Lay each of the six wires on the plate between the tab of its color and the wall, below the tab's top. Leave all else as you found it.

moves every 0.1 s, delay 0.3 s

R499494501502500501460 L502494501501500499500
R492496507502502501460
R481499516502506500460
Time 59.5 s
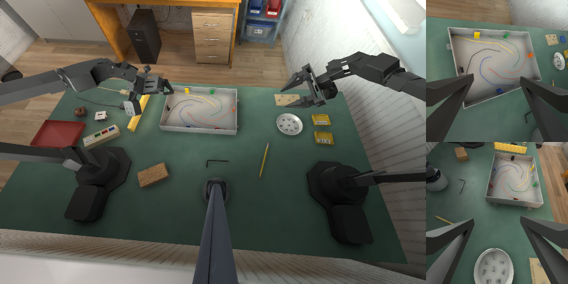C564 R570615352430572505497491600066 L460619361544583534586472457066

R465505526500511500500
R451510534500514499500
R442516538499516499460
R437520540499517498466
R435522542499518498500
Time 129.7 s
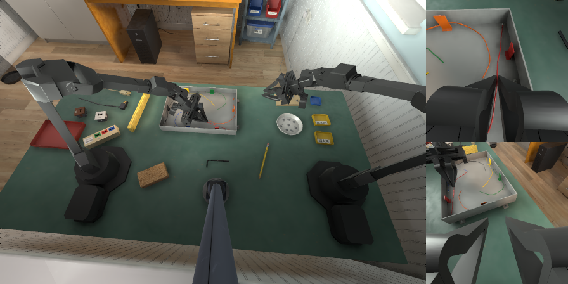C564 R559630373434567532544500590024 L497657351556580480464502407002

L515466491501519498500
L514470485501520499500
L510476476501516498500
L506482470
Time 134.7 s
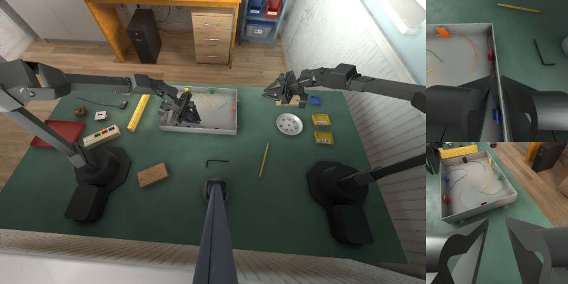C564 R559630373434567532544500590024 L485644345557580481467501406012

L436482523501500496500
L438482522501500496500
L439482521501501496500
L439483523
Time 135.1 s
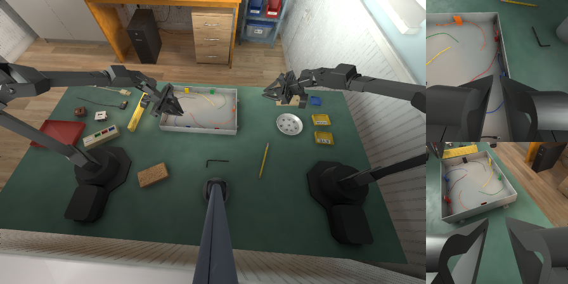C564 R559630373434567532544500590024 L466641353560578481467502406012

L441486524501500497500
L449486523501500497500
L461487519
L476491512
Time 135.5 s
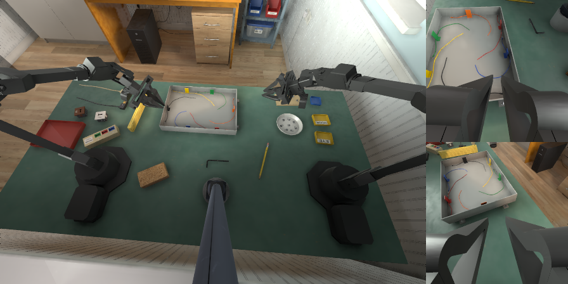C564 R559630373434567532544500590024 L446638360562576479466502406012

hold
hold
hold
hold
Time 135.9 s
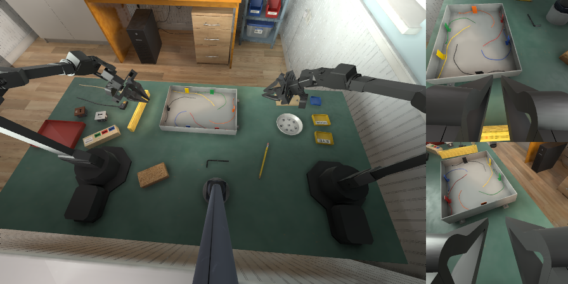C564 R559630373434567532544500590024 L433635364563574479467502406012

L501496506503504500500
L502498508507512501500
L504500511512525503500
L507503514518540505500
L509506520523554507500
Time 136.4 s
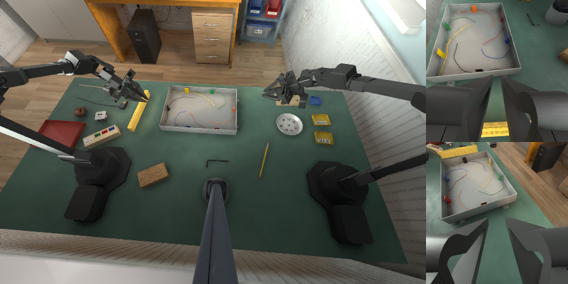C564 R559630373434567532544500590024 L433635365563575479465503406012

L511508527526568509500
L515510535526580511500
L520510543525589513500
L528508550523595515500
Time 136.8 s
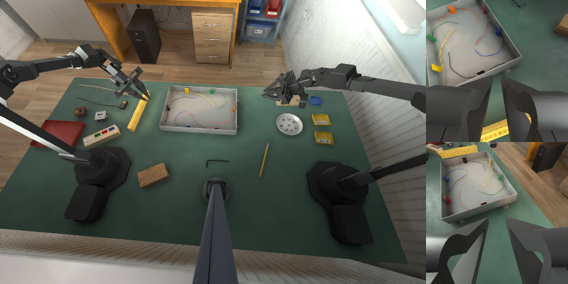C564 R559630373434567532544500590024 L434638369546583469427516434012

L537503554519597517500
L547497555515595521500
L556491550511591525500
L563485542509583528500
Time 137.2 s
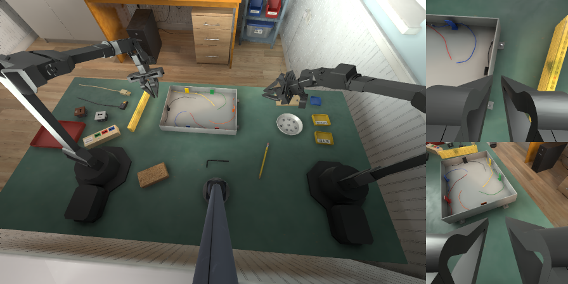C564 R559630373434567532544500590024 L440642382500595469406510532012

L566480530507573530500
L565476519506561529500
L559475509506549527500
L549475503505537523500
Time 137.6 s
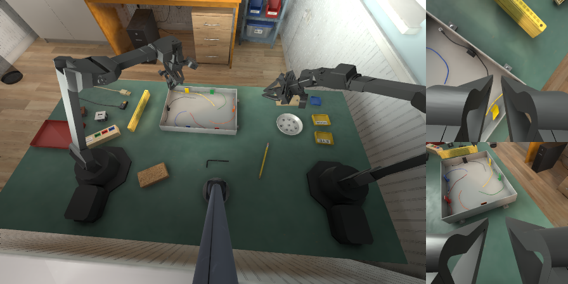C564 R559630373434567532544500590024 L458642397457590503482488598012

L536478500505526517500
L523482499504516511500
hold
hold
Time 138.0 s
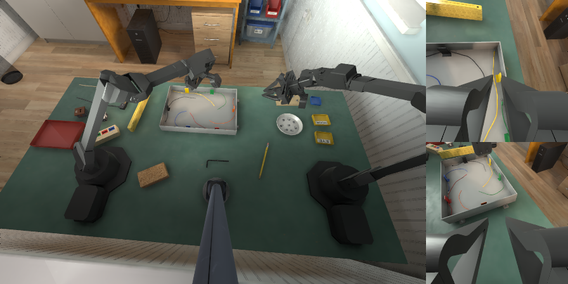C564 R559630373434567532544500590024 L476637399443574535542490590012

hold
hold
L502496502502500497505
L503504501501500495500
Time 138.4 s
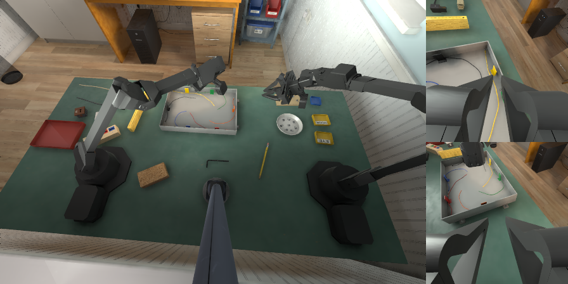C564 R559630373434567532544500590024 L480636398441569542551492585012

L502521502500500495500
L500534502499500496500
L498534503499500497500
L498530503
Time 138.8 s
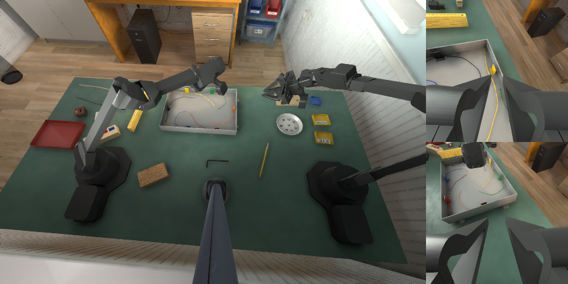C564 R559630373434567532544500590024 L481639398443571542551491585017

L499518503500500498500
L500508502
L501502502
hold
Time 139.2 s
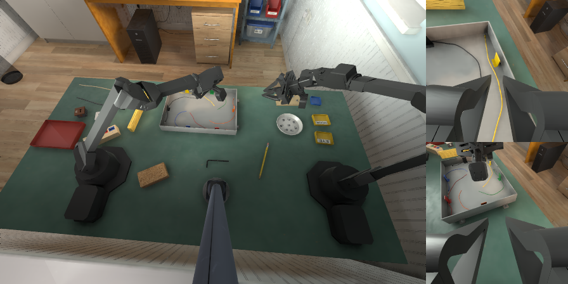C564 R559630373434567532544500590024 L481650399444572541551491586017

hold
hold
L501499505501495499500
L501502508501491498500
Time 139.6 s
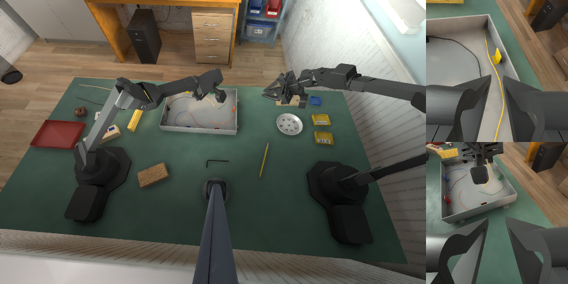C564 R559630373434567532544500590024 L481651399445573541551491585017

L501507510501490498500
L500509510502492498500
L500507507502495498500
hold
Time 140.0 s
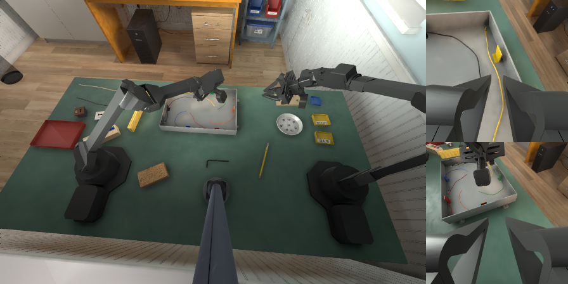C564 R559630373434567532544500590024 L481654400442573537546491588017

hold
hold
hold
L503496503
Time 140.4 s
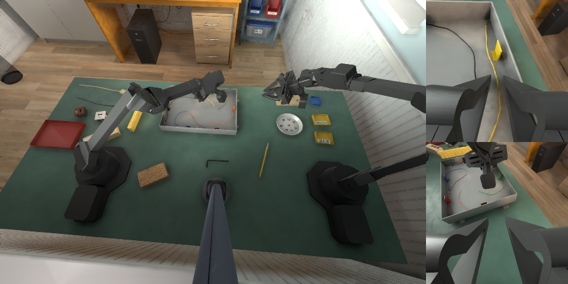C564 R559630373434567532544500590024 L480657401441572535542491590017

L503497502
L503498502
hold
hold
L503498502502499498496
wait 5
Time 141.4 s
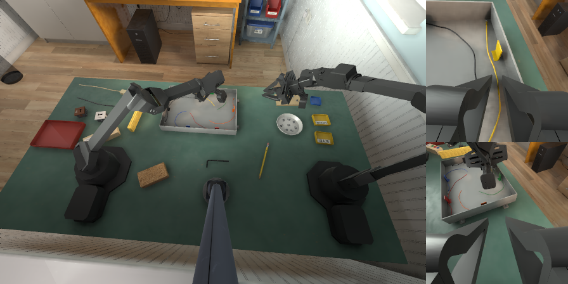C564 R559630373434567532544500590024 L480657401440572535542491590014

L503498503501500498496
hold
hold
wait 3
L502497503502500498495
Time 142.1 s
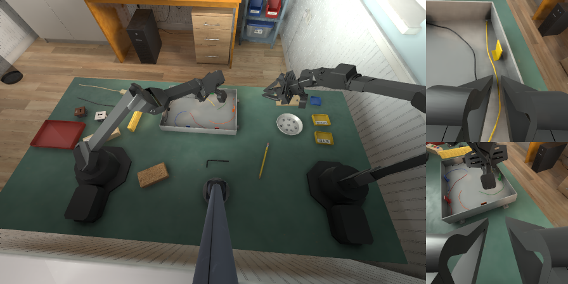C564 R559630373434567532544500590024 L480657401440572535542491590011

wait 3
L502497502
L501497502501500498497
hold
L501497502501500498506
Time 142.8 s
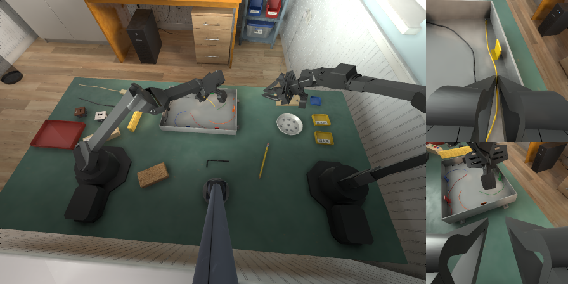C564 R559630373434567532544500590024 L481657401441572535542491590002

L502494502
L502491501500500499500
L503482501500500499497
L504470502501500498500
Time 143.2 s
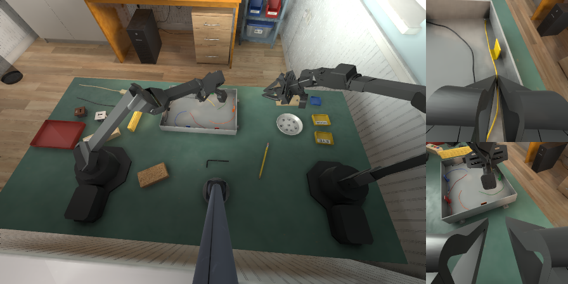C564 R559630373434567532544500590024 L481657401441572536542490590002

L505466502502500497506
hold
L505476502503500496497
hold
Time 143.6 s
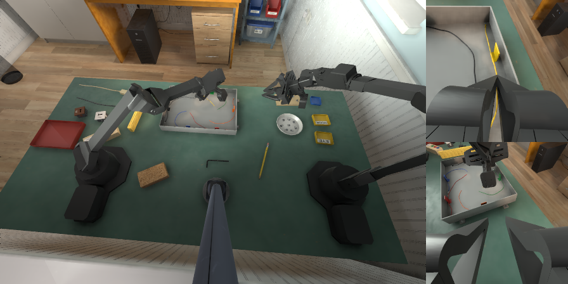C564 R559630373434567532544500590024 L481654401440572535542492590002

L505480502503500496506
hold
hold
L504482501503500497497
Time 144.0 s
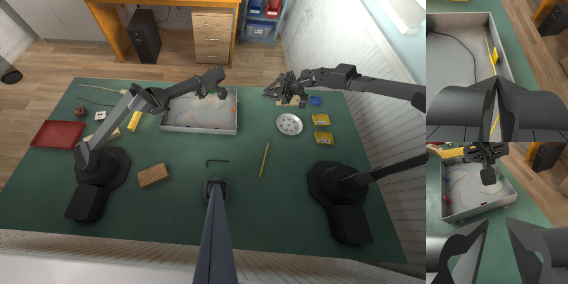C564 R559630373434567532544500590024 L481653401440572535542492590002

hold
L504482501503500497506
hold
hold
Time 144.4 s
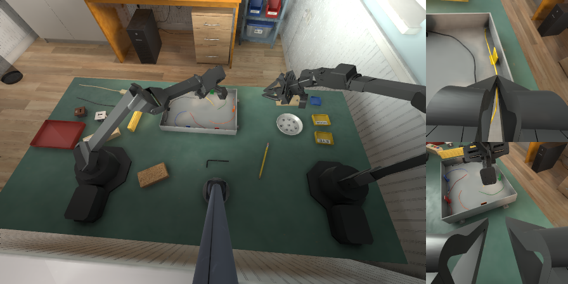C564 R559630373434567532544500590024 L481653401440572534542492590000

L505482502503501497497
L503479503504502496500
L500474505506504495506
L495465506509507493500
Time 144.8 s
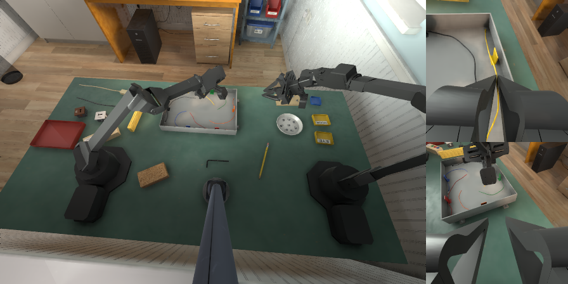C564 R559630373434567532544500590024 L481653401440572534542492590000

L492456506513510491497
L489453508516513490500
L489454511516514489505
L493466515514513491500
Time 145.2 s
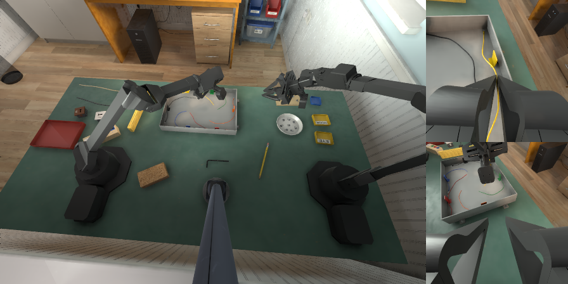C564 R559630373434567532544500590024 L479650402445572541547486587001

L499485521510509494500
L503501520506505496497
L507508513
L509511505502501498506
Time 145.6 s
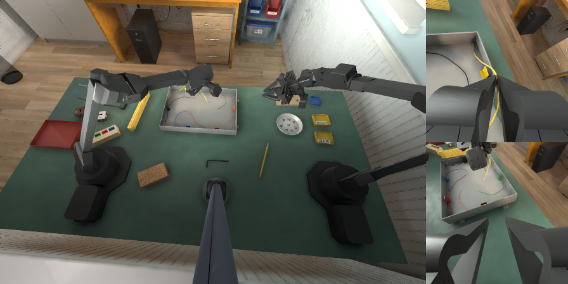C564 R559630373434567532544500590024 L477643405457570557557471577002

L509504501
L508496501
L506493502503500498497
L505492503
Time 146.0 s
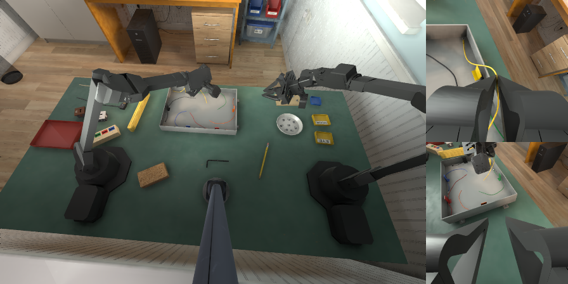C564 R559630373434567532544500590024 L478648408458569559557470576002

L504491503502500498506
hold
L504491502
L504491502502500498497
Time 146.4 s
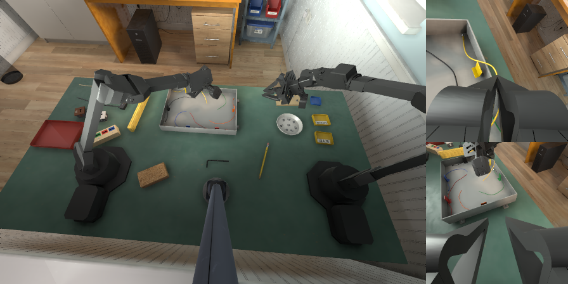C564 R559630373434567532544500590024 L478649408459569559557469576000

hold
L504491502502500498505
hold
hold
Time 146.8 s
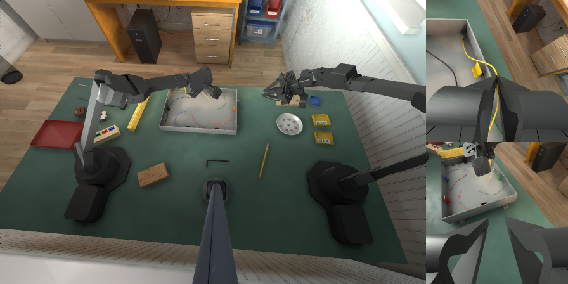C564 R559630373434567532544500590024 L478649408459569559557469576000

L505489507502500499497
L506487510502499500500
L506487510502499500505
hold
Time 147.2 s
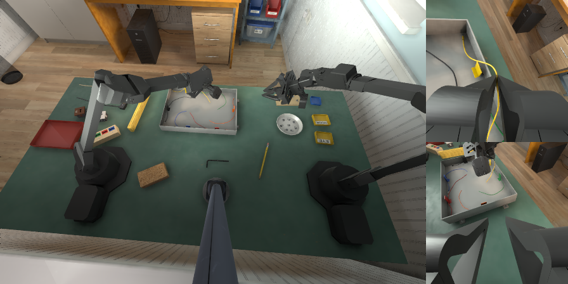C564 R559630373434567532544500590024 L478648408459569559557469576001

L502490506502500498497
L502490504
hold
L503490503501500499508
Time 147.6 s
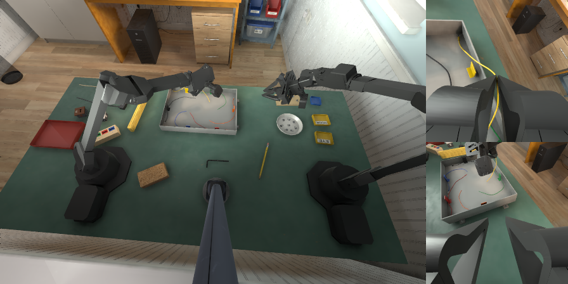C564 R559630373434567532544500590024 L479648409457569559557470577002

hold
L503490502501500498490
L503490502502500498500
L503490502502500498505
hold
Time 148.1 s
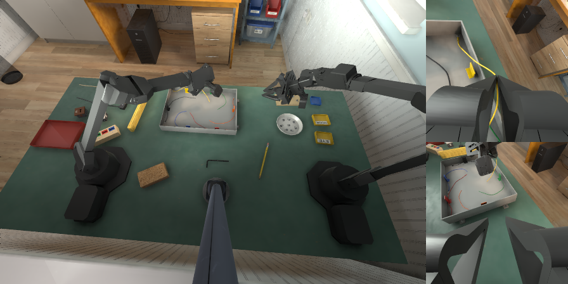C564 R559630373434567532544500590024 L479648410457569559557471577002

hold
L504485496
L504482490502501497500
L506482484
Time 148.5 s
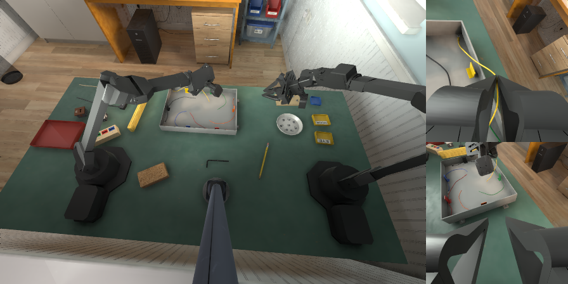C564 R559630373434567532544500590024 L479648410457569558557471577002

L508483482503501496500
L510492487502501496500
L509503492501500498500
L506507495499497500500
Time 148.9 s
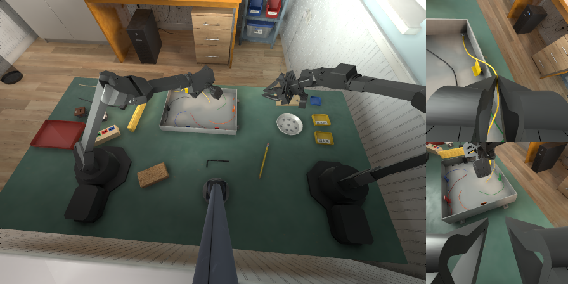C564 R559630373434567532544500590024 L480649406457569558557471577002

L505510494497494501500
L504509492494490503500
L502506493493487503500
L500503493493487503500
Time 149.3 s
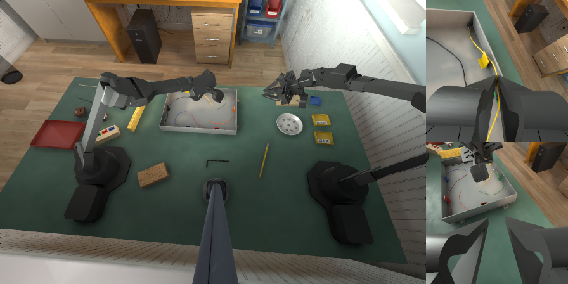C564 R559630373434567532544500590024 L481653403455569556556473579002

L499500494494489502500
hold
hold
hold
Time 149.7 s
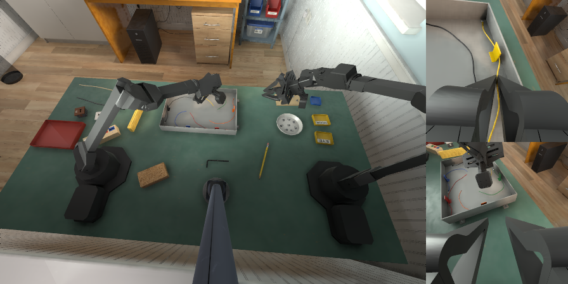C564 R559630373434567532544500590024 L480656401444571543546483587002

L504493501
L504493501501500498522
hold
hold
hold
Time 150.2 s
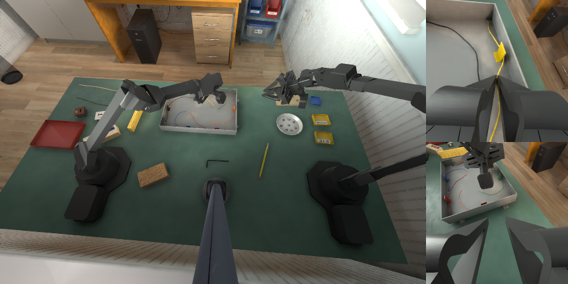C564 R559630373434567532544500590024 L480657400443571540544485589002

hold
hold
L505483502501500499500
L507473504
